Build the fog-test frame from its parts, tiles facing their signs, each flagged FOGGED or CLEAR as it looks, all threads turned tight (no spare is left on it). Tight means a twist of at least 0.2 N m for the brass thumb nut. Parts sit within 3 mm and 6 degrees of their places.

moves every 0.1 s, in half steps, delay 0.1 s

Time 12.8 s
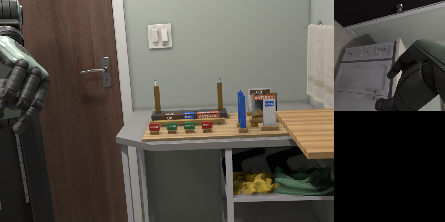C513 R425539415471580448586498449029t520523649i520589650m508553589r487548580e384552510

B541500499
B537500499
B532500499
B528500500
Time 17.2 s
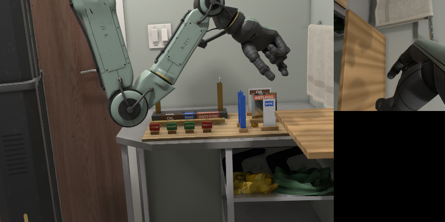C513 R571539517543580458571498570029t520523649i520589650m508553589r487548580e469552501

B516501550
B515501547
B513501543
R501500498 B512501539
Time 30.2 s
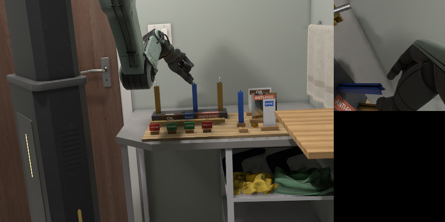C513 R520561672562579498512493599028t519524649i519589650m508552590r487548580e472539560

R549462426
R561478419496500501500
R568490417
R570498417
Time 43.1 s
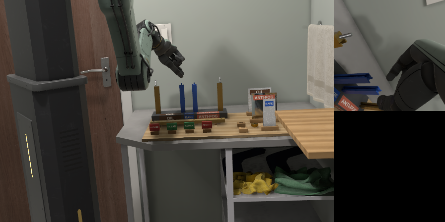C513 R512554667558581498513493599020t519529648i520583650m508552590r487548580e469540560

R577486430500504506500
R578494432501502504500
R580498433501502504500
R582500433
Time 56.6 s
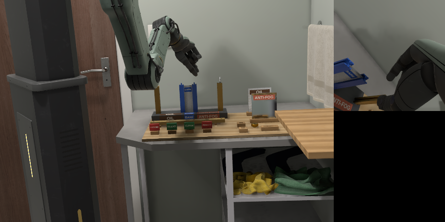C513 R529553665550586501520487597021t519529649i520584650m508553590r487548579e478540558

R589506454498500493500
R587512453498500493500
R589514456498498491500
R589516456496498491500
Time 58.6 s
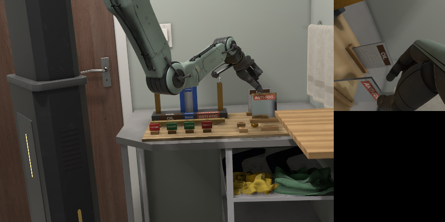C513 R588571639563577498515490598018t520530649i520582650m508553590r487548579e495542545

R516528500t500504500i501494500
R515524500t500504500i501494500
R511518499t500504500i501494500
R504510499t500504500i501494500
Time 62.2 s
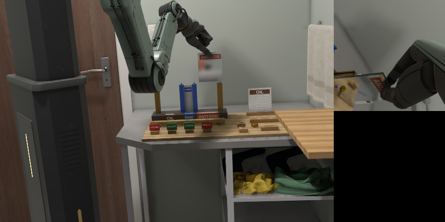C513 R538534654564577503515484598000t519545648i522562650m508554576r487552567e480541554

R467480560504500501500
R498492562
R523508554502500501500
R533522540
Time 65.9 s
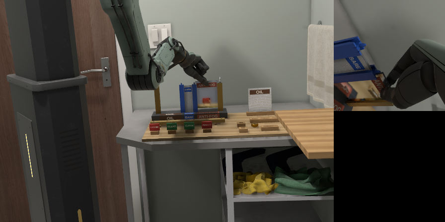C513 R537569672564576503517482597000t520545648i522562650m508554576r487552567e477540558

R498514499
R498508499
R500502500
hold
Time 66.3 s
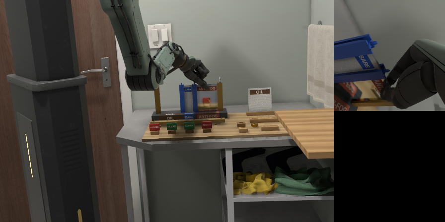C513 R537571673565576503517482597000t519545648i522562650m508554576r487552567e477540558

hold
Rt501506498i501494498
Rt500499500i500499500
Ri500501500
hold
Rt501499500i500501500
Ri500501500
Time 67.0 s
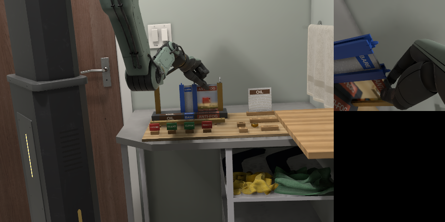C513 R537571673564576503517482597000t519543648i522564650m508554576r487552567e477540558

Rt500495500i499505499m500500501r500500501
Rt500493500i499510499m500499506r500498505
Ri499509500m500498508r500498506
Rt500497501m500499505r500499506
Rt500501501m500498505r500499507
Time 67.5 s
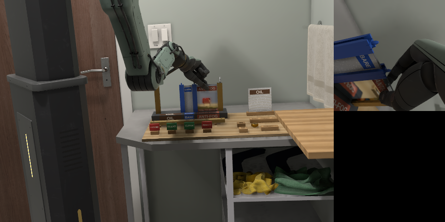C513 R537571673564576503517482597007t519537648i521572649m508553581r487550571e477540558

Rt500502500m500499504r500499506
Rm500499504r500498505
Rm500500503
Rm500501502
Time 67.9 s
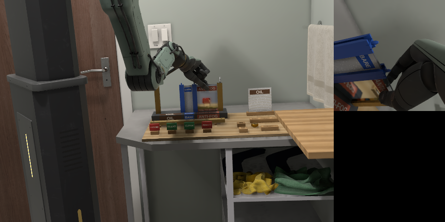C513 R537571673564576503517482597006t519538649i521574650m508551587r487548579e477540558

R496492499t500496500i499504500m500501502
R490480499t500493500i499508500
R486466498t500491500i498509500
R484452498i499507500
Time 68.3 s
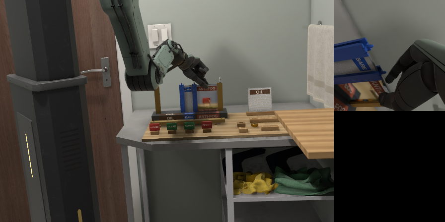C513 R536568672564576503517482597013t519533648i520579650m508552589r487548580e477540558

R501444496
R529444493498500501500i500501500
R560454493496500501500
R584470496496498501500
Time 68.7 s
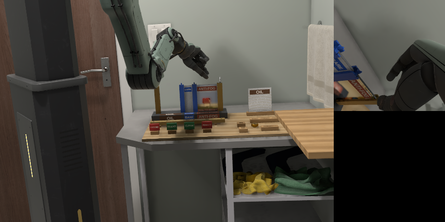C513 R539556671564577503517483597020t519529648i520584650m508552589r487548580e478539559

R597490495496498501500
R601502496496500501500
R599512496496500501500
R597520495
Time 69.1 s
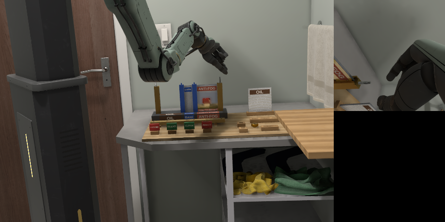C513 R560555671563577500516487598021t519528648i520584650m508552590r487548580e488534564

R594528496498498499500
R590534495498498499500
R578538494498498501500
R559542495
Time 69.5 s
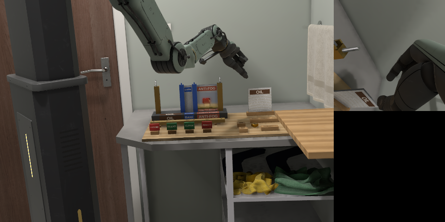C513 R581561669563577498516489598021t519528648i520583650m508552590r487548580e498529566

R538538498
R521530499501500498500
R510520501
R504510499
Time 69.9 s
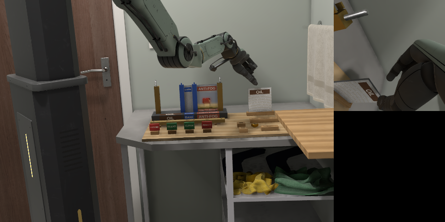C513 R589569669563577498515490598021t519528648i520583650m508552590r487548580e504525568

R502502501
hold
hold
hold
R504510499t500503500i500496500
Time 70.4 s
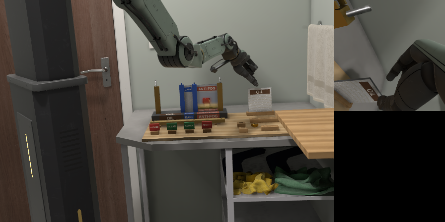C513 R590570669563577498515490598021t519528648i520583650m508552590r487548580e504524568

R511522499t500505500i500495500
R515528498i500495500
R516528500t500504500i500494500
R513524499t500503500i500494500
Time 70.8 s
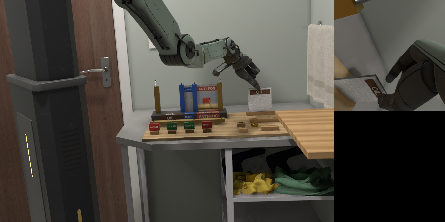C513 R592574669563577498515490598014t519533648i520579650m508552589r487548580e506523569

R509518498t500503500i501494500
R504510499t500503500i501494500
Rt500504500i501494500
R500500500t500504500i500494500
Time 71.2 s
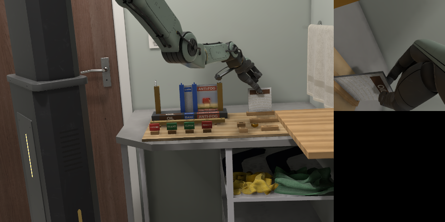C513 R594578669563577498515490598007t519536648i521571650m508552589r487548580e507521570

Rt500504500i500494500
Rt500504500i501494500
Rt500504500
Rt500504500i501496499
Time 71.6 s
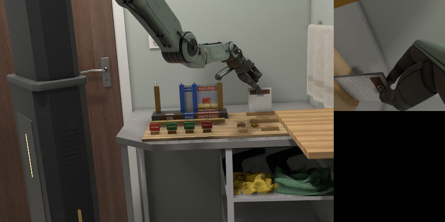C513 R594578669563577498515490598000t520542649i522564651m508552589r487548580e508521570

Rt500504500
Rt500502499i500496499
Rt501506498i501492498m500500498r500501498
Rt501510496i502487495m500499496r500500496
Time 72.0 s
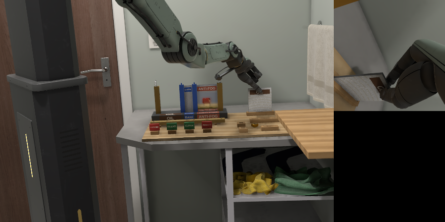C513 R594578669563577498515490598000t520543649i522563651m508552589r487548580e508521570

Rt501512496i502487495
Rm500500496r500500496
Rm500500496r500500497
Rm500500496r500500497
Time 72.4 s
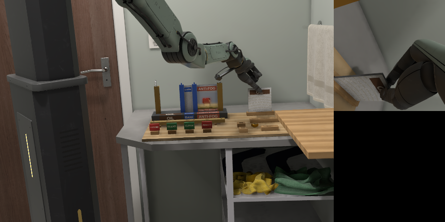C513 R594578669563577498515490598000t520544648i523561650m508552585r487548575e508521570

Rm500500496r500501497
R500496500
R499484502m500500496r500501497
R499470502
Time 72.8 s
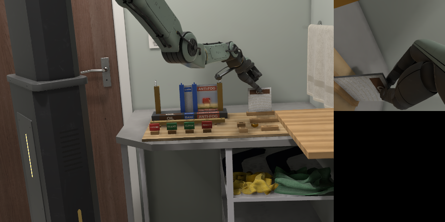C513 R594577669563577498515490598000t520544648i523561650m508552580r487549571e508521570

R499456504m500501497r500501497
R494446507
R477440515
R459440522m500501499r500502499
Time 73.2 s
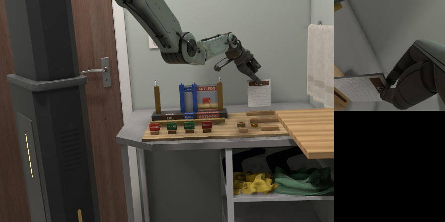C513 R593567670563577498515490598000t519544648i523561650m508553577r487550568e507522570

R441436526
R431430527502500501500
R423432523
R418438519502500501500
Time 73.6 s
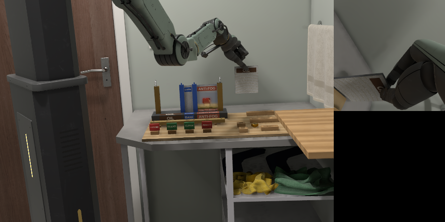C513 R577550676563577500515488598000t519544648i523561650m508554576r487552567e499524572

R413442516
R410444513502502499500
R407450508
R404456501502500501500
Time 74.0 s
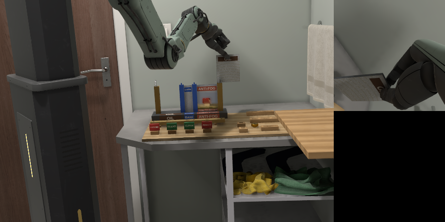C513 R559539679564577501515486598000t519544648i523561650m508554576r487552567e492526573

R401460498
R400466496
R398474495500502500500
R396482495502502501500
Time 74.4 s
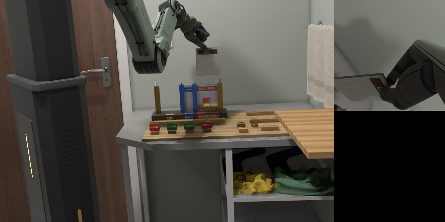C513 R537531678564577502515485598000t519544648i523561650m508554576r487552567e482529573

R394490494502500501500
R394496494
R394502492502500499500
R399510491
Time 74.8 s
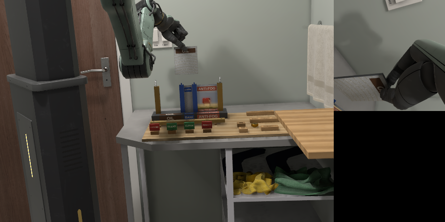C513 R514529677564577504515483597000t519544648i523561650m508554576r487552567e471531572

R417520494
R439526496
R466528497
R488524499
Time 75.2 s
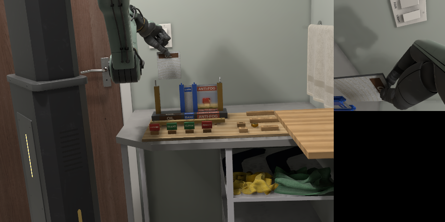C513 R497533676564577504515482597000t519544648i523561650m508554576r487552567e463534568

R498516499
R498510499t502512496
hold
hold
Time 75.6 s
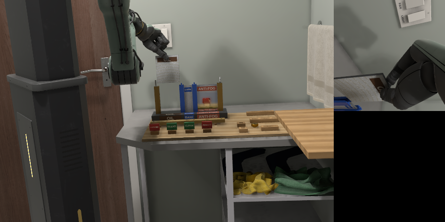C513 R496537676564577504515482597000t520544648i523561650m508554576r487552567e462535567

R501498498502500501500
hold
hold
R499500502
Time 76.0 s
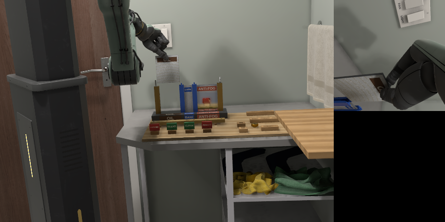C513 R496537675564577505515482597000t520544648i523561650m508554576r487552567e462536566

R501502504498502499500
R502504507496504499500
R503506505
R501508502
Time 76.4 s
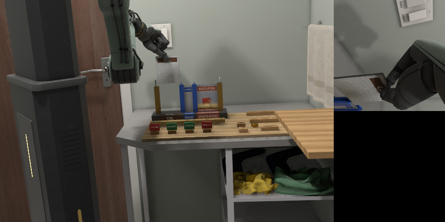C513 R496537676564577502517483597000t520544648i523561650m508554576r487552567e462535568

R500508500
R501508498
R501510498
R500510500
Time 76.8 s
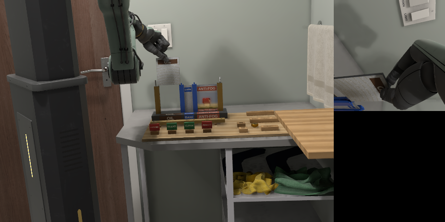C513 R496539676564577502517483597000t520544648i523561650m508554576r487552567e462535567

R500510500
R500510500
hold
hold
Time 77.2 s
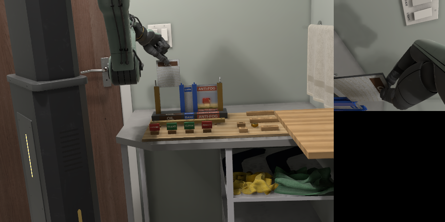C513 R496542677564577502517483597000t520544648i523561650m508554576r487552567e462535567

hold
R500514500
R500530500
R501546498
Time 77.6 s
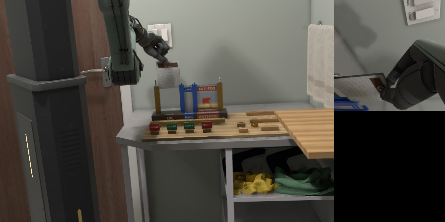C513 R496544677564577502517483597000t520544648i523561650m508554576r487552567e462536566

R500556500
R500564500
R500566500
R500564500
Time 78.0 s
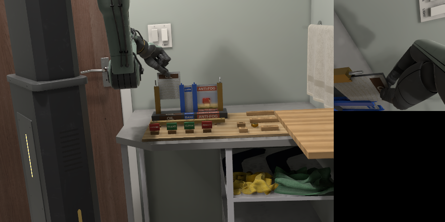C513 R497557677564577502517484597000t520544648i523561650m508554576r487552567e462538563

R499558498
R499544498
R500528500
R500520500
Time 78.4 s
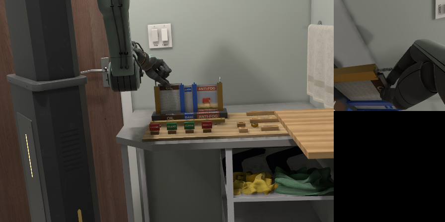C513 R496568676564576502517483597000t520544648i523561650m508554576r487552567e462540560

R500514500
R500508500
hold
hold
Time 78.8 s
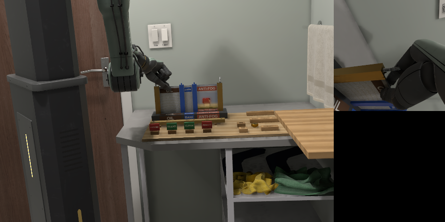C513 R496571677564576502517483597000t519544648i523561650m508554576r487552567e462540559

Rt502510497i501493498
Rt501496502i499511503m500496512r500499501
Rt500472504i501535504m498508546r500498504
Rt498459503i505555501m499546569r500499506
Rt500455499i507547498m500566559r500499506
